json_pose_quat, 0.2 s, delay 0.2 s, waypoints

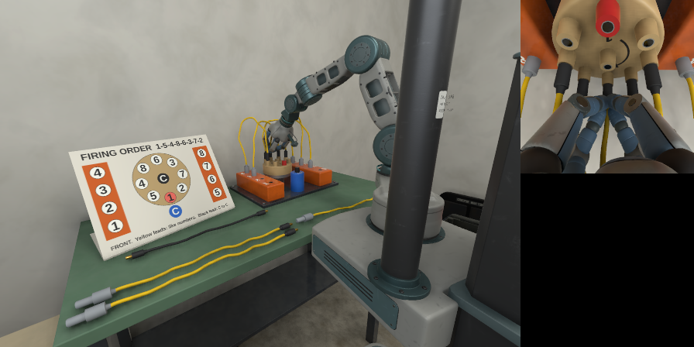R 703 47 169, 66 13 -74, 37 80 47, 2, tips 0 -8 159, 10 0 161, 0 13 159, -14 0 158. Base. Camera -284 476 355, 90 -33 -27, -36 -93 -5
{"arm": {"position": [0.703, 0.047, 0.169], "rotation": [0.317, 0.265, 0.895, 0.166], "gripper": 0.002, "thumb": [0.000, -0.008, 0.159], "index": [0.010, 0.000, 0.161], "middle": [0.000, 0.013, 0.159], "ring": [-0.014, 0.000, 0.158]}, "base": [0.000, 0.000, 0.000]}

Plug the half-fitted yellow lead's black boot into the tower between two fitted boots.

{"arm": {"position": [0.703, 0.046, 0.169], "rotation": [0.317, 0.265, 0.896, 0.166], "gripper": 0.023, "thumb": [0.000, -0.020, 0.158], "index": [0.020, 0.000, 0.158], "middle": [0.000, 0.021, 0.158], "ring": [-0.022, 0.000, 0.157]}}
